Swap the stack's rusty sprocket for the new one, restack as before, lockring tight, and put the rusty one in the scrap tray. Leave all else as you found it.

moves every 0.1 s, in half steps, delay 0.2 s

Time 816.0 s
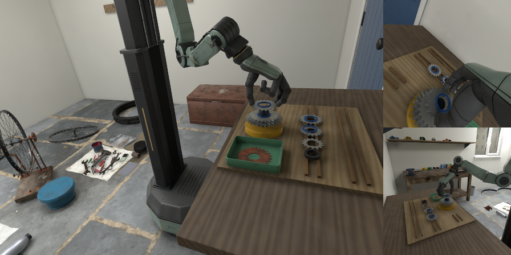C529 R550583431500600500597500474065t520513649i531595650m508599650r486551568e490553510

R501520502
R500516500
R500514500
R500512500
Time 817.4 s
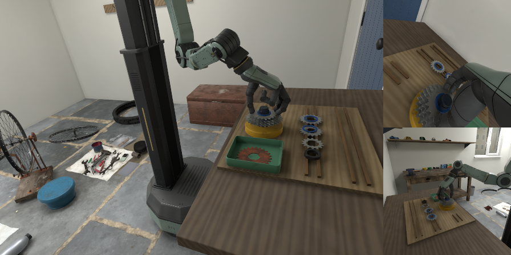C529 R551592431500600500597500475065t520513649i531595650m508599650r486551568e489554511

hold
Rt501516498i499493499m500492498
Rt500508500i500499500m500497500r500499505
Rt500499500i500506500m500502500r500498510
Rt500496500i500509500m500504500r500498510
Rt500495500i500509500m500505500
Rt500494500i500504500m500503500r500500503
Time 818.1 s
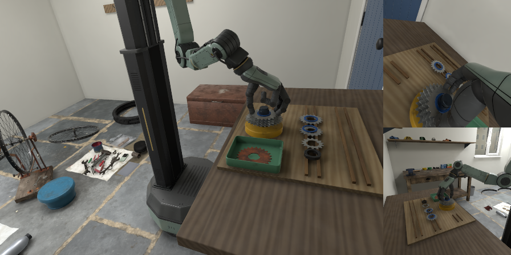C529 R550592431500600500597500475065t520513649i531596650m508600650r486549573e489554511

hold
hold
hold
hold
R504488502t500501500
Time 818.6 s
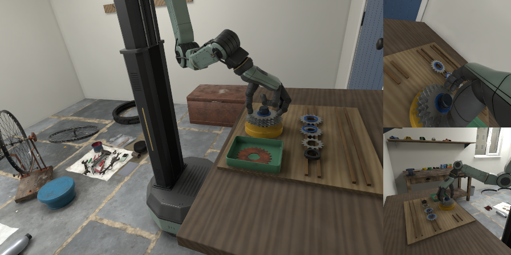C529 R551592431500600500597500475077t520507649i531604650m508604650r486549580e489554511

R511464501500504500500
R534452503500508500500
R565460508500510500500t500501500
R590478511500512500500
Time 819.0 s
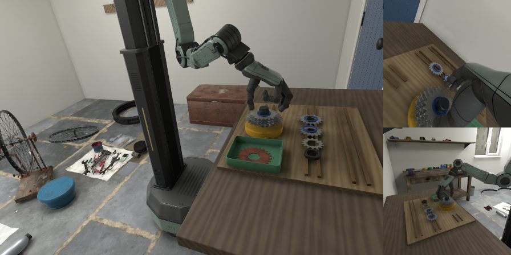C529 R552587431500600499596500473077t520508649i531604650m508604650r486549580e490553511

R605494513500514500500
R610506512500516500500
R607514512500516500500
R596530511499514498500
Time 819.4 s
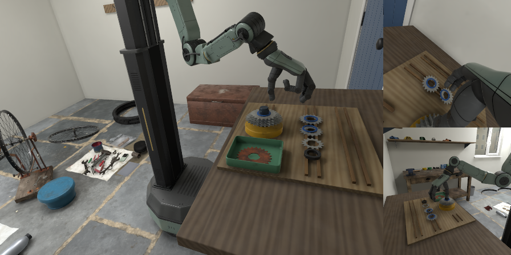C529 R573583434499600500593500464077t520508649i531604650m508604650r486549580e497552509

R576556509500512497500
R549570506500512497500
R524568503499508498500
R507548502499504498500
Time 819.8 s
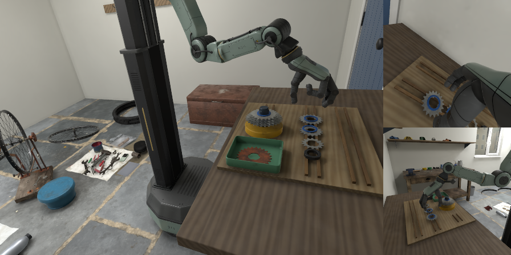C529 R592592436499600501589501454076t520508649i531604650m508604650r486549580e506549508

R498524501
R497506500
hold
hold
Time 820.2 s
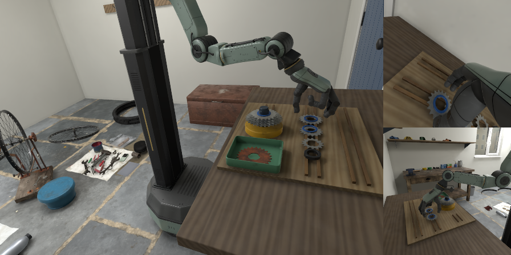C529 R594600436500600501587501451076t520508649i531604650m508604650r486549580e507549509

R502504499t500503500i500497500m500496500
R502506499t500504500i500496500m500495500
R502508499t500504500i500496500
R500510497i500499500m500499500
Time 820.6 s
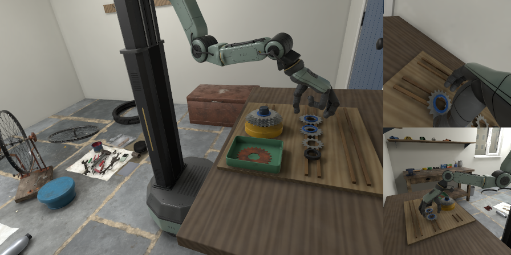C529 R594601436500600500587500451075t520509649i531603650m508603650r486549580e507549509

R500516497t500508500i500496500m500496500r500500498
R502522499499502498500t500501500i500499500m500499500r500499500
R500516500t500505500i500497500m500497500r500500499
Rt500497500i500501500m500501500r500500501
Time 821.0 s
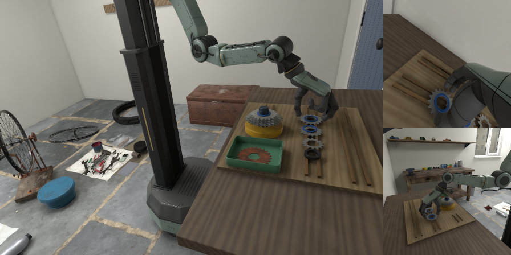C529 R594603436500600500587500452066t520514649i531599650m508599650r486549579e507549509

hold
Rm500502500
Rt500501500i500498500m500498500
Rt500506500i500494500m500494500
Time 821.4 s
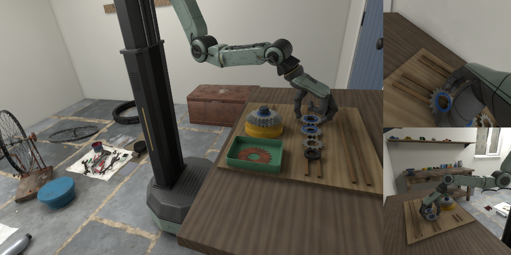C529 R594605435500600500587500451064t520515649i531598650m508598650r486548579e507549509

Rt500509500i500491500m500491500
Rt500511500i500489500m500495500
Rt500504500i500494500m500494500
Rt500499500i500499500m500494500
Rt500502499i500497499m500498499
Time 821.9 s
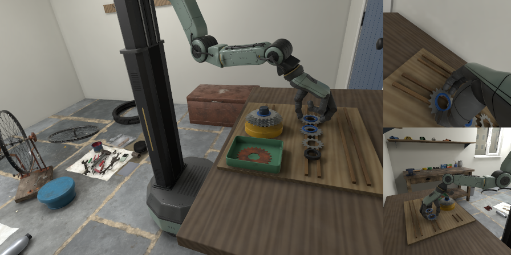C529 R594605435501600500587499451053t519520649i531591650m508592650r486548580e507549509

Rt500507499i499496499m500497498r500500498
Rt501512498i499494499m500496498r500500496
hold
Rr500500496
Rr500500497
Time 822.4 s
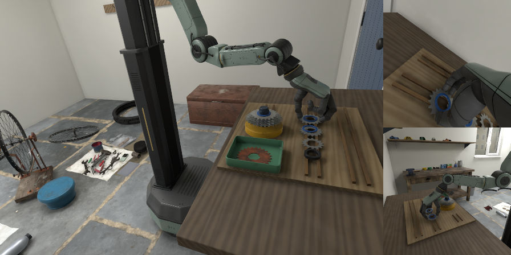C529 R594605435501600500587499451053t519519649i531590650m508591650r486549578e507549509

Rr500500497
Rr500501497
hold
Rt501514498i499492499m500494498r500501497
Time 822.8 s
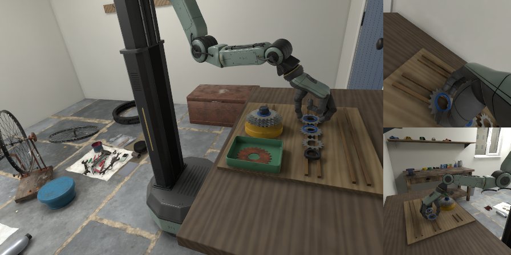C529 R594605435501600500587499451053t520519649i531590650m508591650r486549574e507549509

Rt501519497i499490498m500491497r500501497
R500498500t501520497
R500478500r500501498
R500456500r500501499
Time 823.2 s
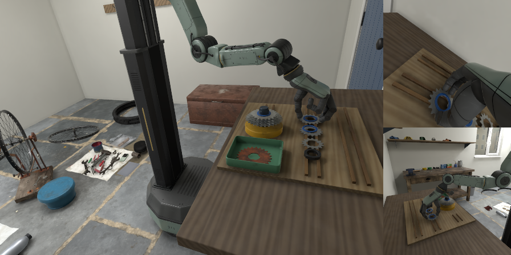C529 R594605435501600500587499451053t520519649i531590650m508591650r486550570e507549509

R494440500
R486432499
R471432496501498502500
R454438495
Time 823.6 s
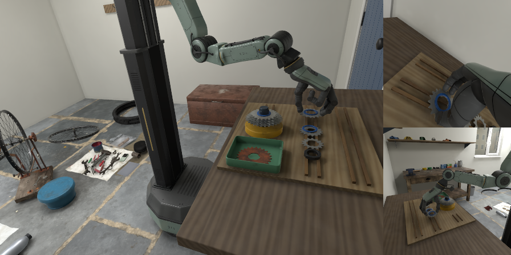C529 R594597436501600500587499451053t519518649i531590650m508591650r486551568e507549509

R434454493
R419470490
R410486489
R404498489
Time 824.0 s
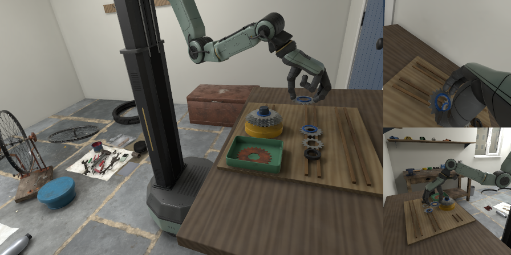C529 R586585435500600500587500451053t519518649i531590650m508591650r486551568e503550509

R402506489
R404506489
R423506492
R444504495
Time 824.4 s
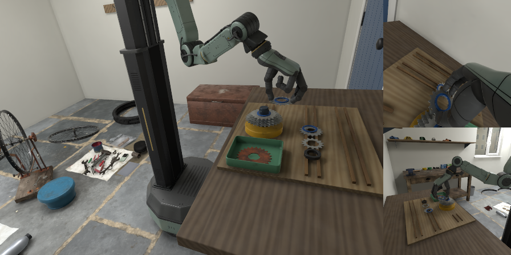C529 R566582432501600500587499451053t519518649i531590650m508591650r486551568e493553513

R471502496498498501500
hold
R500502500501500502500
hold
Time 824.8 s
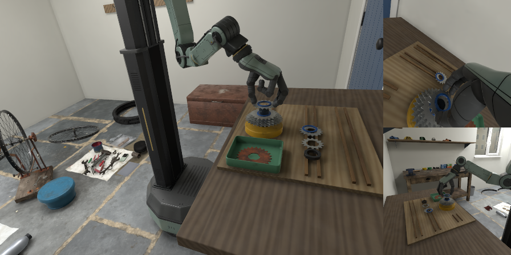C529 R551583431501600500587499452053t519518649i531590650m508591650r486551568e489555515

hold
R502508499
R502518499500498500500
R502520499
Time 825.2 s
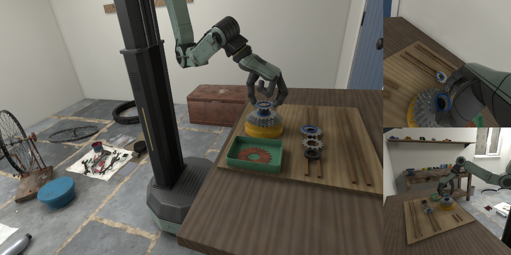C529 R550583431500600500588500452053t519518649i531590650m508591650r486551568e489555515

R502516499
R500514500
R500512500
R500508500
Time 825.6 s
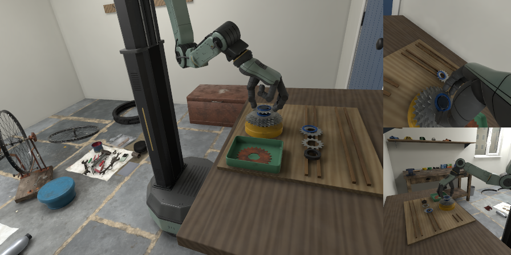C529 R551587430500600500588500453053t519518649i531590650m508591650r486551568e489555515

hold
hold
hold
R500506500
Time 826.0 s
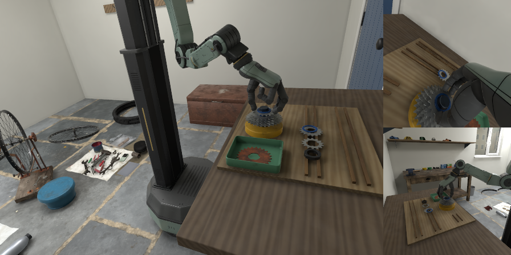C529 R550589430500600500588500453053t519518649i531590650m508591650r486551568e488555516

R500510500
R500508500
hold
hold
Rt501518497i499492499m500493498
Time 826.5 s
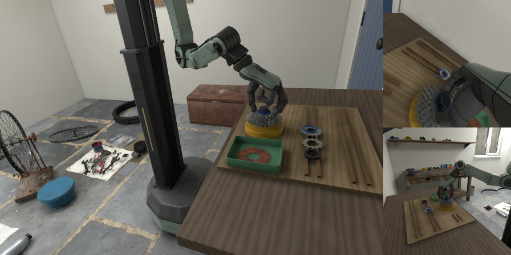C529 R551590430500600500588500453053t519518649i531590650m508591650r486551568e488555516

Rt501509499i499499500m500499499r500499505
Rt500499500i500506500m500506500r500500508
Rt500495500i500509500m500508500r500498510
Rt500494500i500509500m500507500r500498507
Rt500494500r500498504
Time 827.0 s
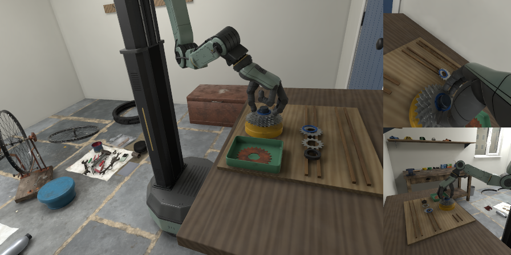C529 R550590431500600500588500453056t520519649i531593650m508594650r486551574e488555516

Rt500496500i500501500
hold
Rt500501500i500499500
hold
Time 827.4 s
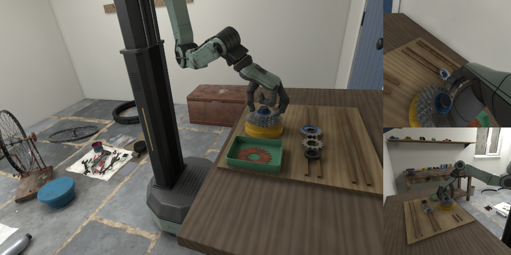C529 R551590430500600500588500453068t519512649i531599650m508599650r486548579e488555516

R503490500500498500500
R507470496500496500500
R524460491500492500500
R551468483500488500500
R573480475500486500500
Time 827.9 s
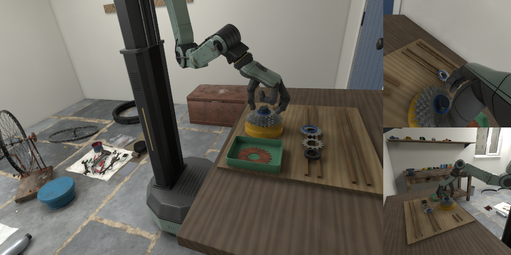C529 R551587430500600500589500454067t519513649i531599650m508599650r486548579e489555515

R585494470500484500500
R588504468500484500500
R586510469499484498500
R577524474499484498500
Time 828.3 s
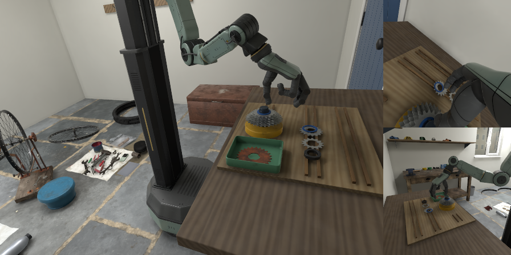C529 R566583425500600500593500464067t519513649i531599650m508599650r486548579e497550504

R560546478499484498500
R540556485499488498500
R518554493499492498500
R504538499
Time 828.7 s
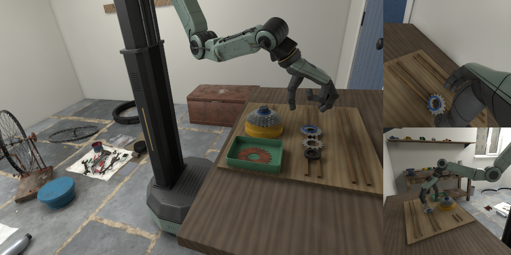C529 R583589419499600500597501476067t519513649i531599650m508599650r486548580e507542493

R498516501
R498504501
hold
hold
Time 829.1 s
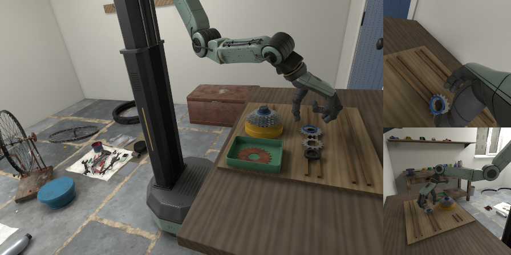C529 R585597418499600500598501480067t519513649i531599650m508599650r486548580e509540492

Ri500501500m500499500
Rt500494501i497508501m499487497
Rt500485501i494516501m498469479
Rt500481500i491522499m499460457
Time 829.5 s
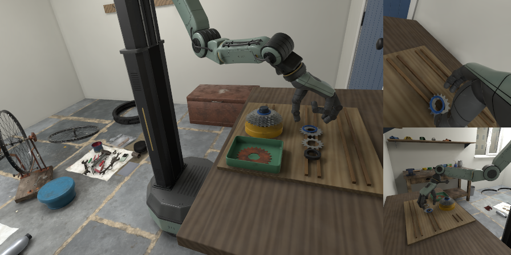C529 R585597418500600500598500480067t519513649i531599650m508599650r486548580e508541492

Rt500481498i493513499m501470453
Ri495509498m501486468
Rm501496486
Rm501498492
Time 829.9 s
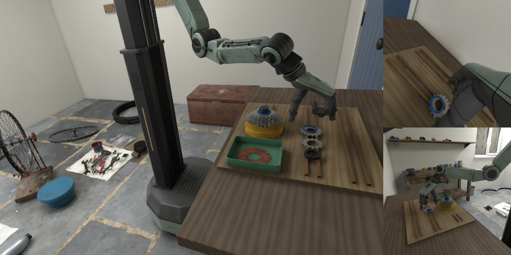C529 R585597418500600500598500480077t519493649i522622650m507556608r486548580e508541492

Rm500500495
Rt500503501i499496501
R500502500t500506501i499493501
R500506500t500509501i500490500
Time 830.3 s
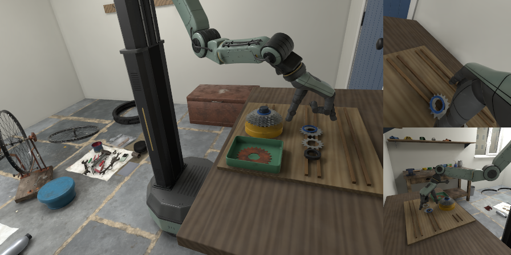C529 R585597418500600500598500480081t519487648i520623649m508552591r486548580e508541492

R500506500t500510500i500493499
R500504500t500510500
R500504500t500510500i500496499
R500506500t500510500i500493500
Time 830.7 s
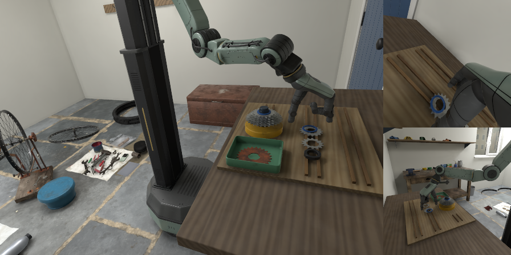C529 R585598418500600500598500480067t520495649i519611651m507553590r486548580e508541492

R500506500t500510496i500490496
R500504500t500510489i500489490
R500504500t502510485i502490485
R500506500t501506488i501496491
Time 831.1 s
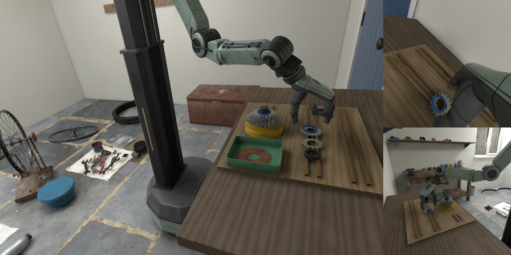C529 R585599418500600500598500480051t520508649i519604650m507553590r486548580e508541492

R500506500t501505490i501497492
R500506500t501503494i501498494
R500504500
R500504500t501500499
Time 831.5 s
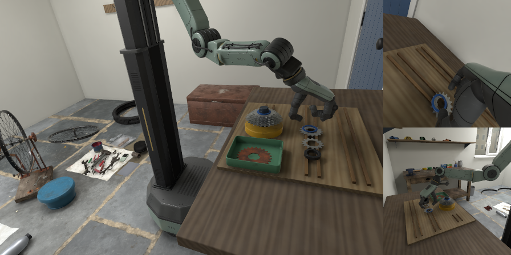C529 R585600418500600500598500480033t521520633i521592636m507553590r486548580e508541492

R500506500
R500506500
R500504500t499500500
R500504500
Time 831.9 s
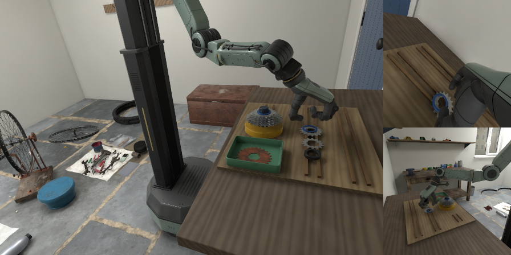C529 R585601418500600500598500480030t522523629i522590630m507553590r486548580e508540492

hold
hold
hold
R501514502
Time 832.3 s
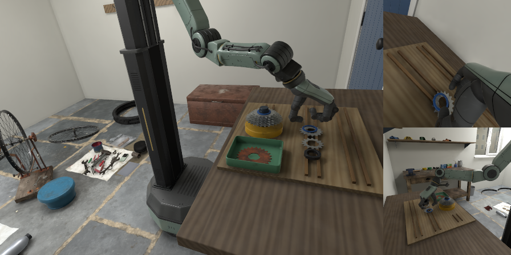C529 R585603418500600500598500480030t522523629i522590630m507553590r486548580e509540492

R501528502
R501532502
R500526500
R500514500
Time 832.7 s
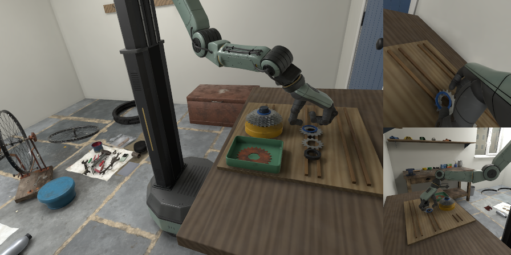C529 R585607418500600500598500480030t522523629i522590630m507553590r486548580e509540492

hold
hold
Rt500501500i500498500
Rt501505500i501495500
Rt501508500i501491501
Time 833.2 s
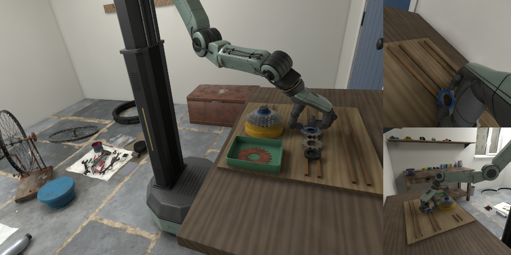C529 R585609418500600500598500480030t522523629i522590630m507553590r486548580e509540491

Rt500510500i501490501
Rt500501500i500499500m500500499
Rt500501499i500499498m501499496r500500497
Rt500502499i500498498r500500496
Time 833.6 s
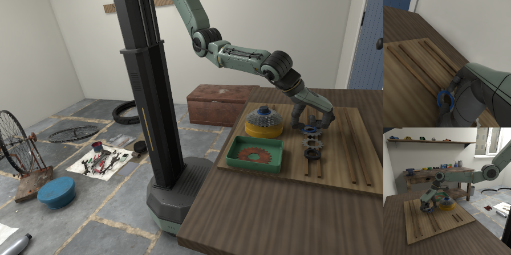C529 R585609418500600500598500480016t522531629i523581631m507552590r486548580e509540491

Rt500503499m500500496
Rm500500496r500500497
Rt500499501i500501501m500501504r500500504
hold
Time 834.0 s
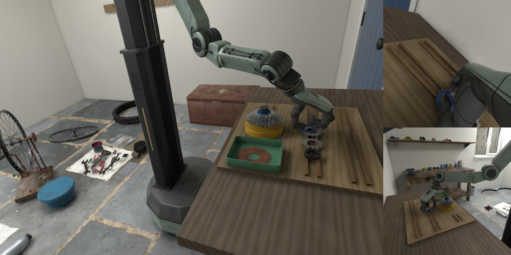C529 R585609418500600500598500480014t522533628i523579629m508552585r486548576e509540491

Rt500501500i500499500m500500503r500500502
Rt500502500i500498500m500500501r500500501
Ri500499500
R500496500t501500500
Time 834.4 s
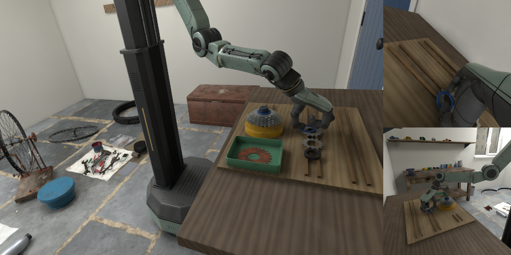C529 R585609418500600500598500480014t522533628i523579630m508552589r486548579e509540491

R500488500t500495500i499505500
R498484501t500490501i499509501
R496488501500500497500t499490500i499510500
R491496502499500496500t499493500
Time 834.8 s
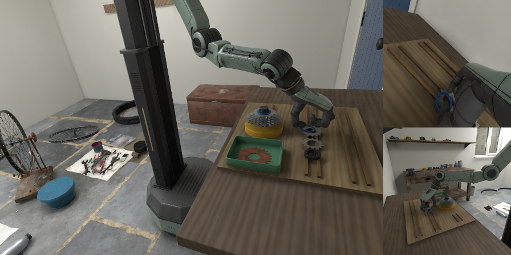C529 R585608418500600500598500480017t523531628i523582630m508552589r486548580e509540491

R493500504
R494502502
hold
hold
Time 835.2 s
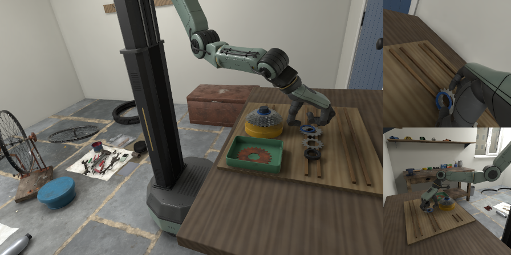C529 R584607419502600499598498480029t522523628i522590630m508552589r486548580e507542493

hold
R500510500
R498520501
R498516501
hold
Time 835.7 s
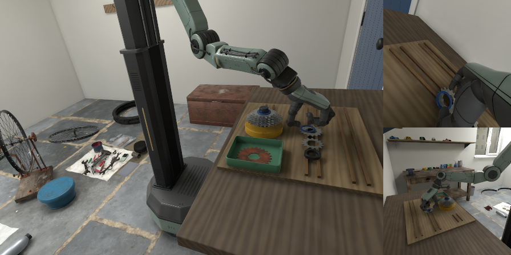C529 R584608419502600499598498480030t522523628i522590630m508552589r486548580e507542493

hold
R500500500
Rt500502500i500498500
Rt500505500i500495500
Rt501508500i501492500
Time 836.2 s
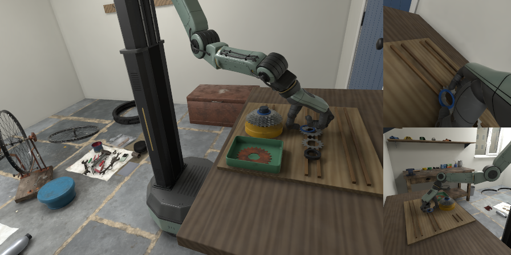C529 R584610419502600499598498480029t522523628i522590630m508552589r486548580e507542493

Rt500510500i501490500
Rt500501500i500499500
Rt500502498i500498498m500500496r500500497
Rr500500496
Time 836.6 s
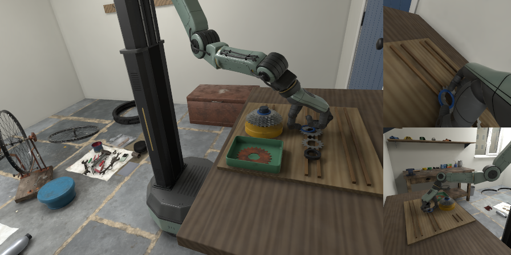C529 R584609419502600499598498480023t522527630i522585631m508552589r486548580e507542493

Rt501504499i501496499m500500496
Rm500500496r500500496
hold
Rt500504499m500500496r500500497
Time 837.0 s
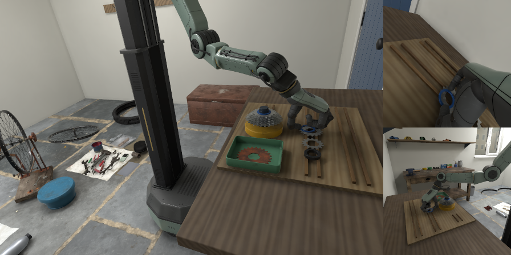C529 R584610419502600499598498480023t522527629i522586630m508552585r486548576e507542493

R500500500m500500496r500501497
R500492500
R502486499501500502500m500501498r500501498
R505486493
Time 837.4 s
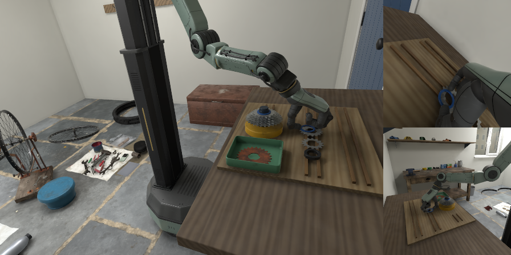C529 R584609419502600499598498480023t522527629i523586631m508553580r486549571e507542493

R505488488m500501499r500502499
R507494486501500502500
R508496485
hold
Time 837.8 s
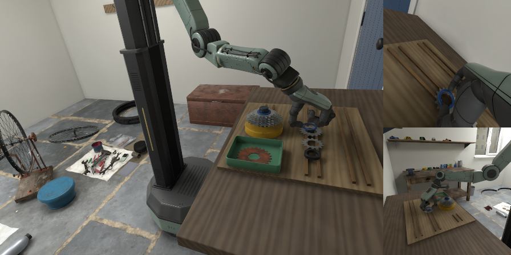C529 R584607417501600500598499480024t522527629i523586631m508554578r486550570e508540491

hold
hold
R499506498
R499514498
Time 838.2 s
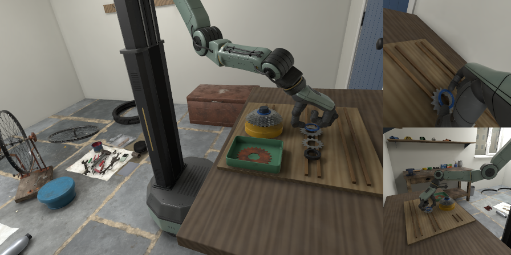C529 R585607416500600501598500480024t522527629i523586631m508554578r486551570e509538489

R499514498
R500510500
hold
hold
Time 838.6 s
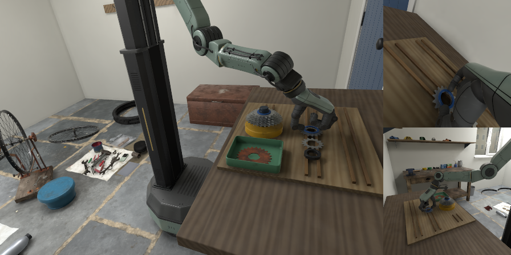C529 R585609415500600500598500480024t522527629i523586631m508554578r486551570e509538489

hold
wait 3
R498500501
hold
hold
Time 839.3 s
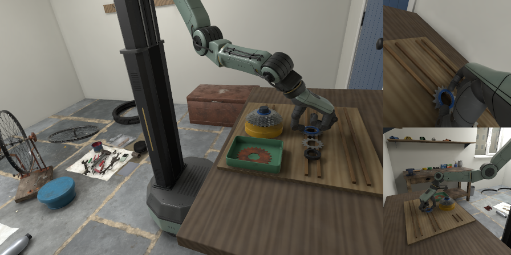C529 R585609415500600500598500480024t522527629i523586631m508554578r486551570e510538489

hold
Rt500502499i500498499
Rt501500500i500499500
Rt500499500i500501500
hold
Rt499498500i500502500m500500501
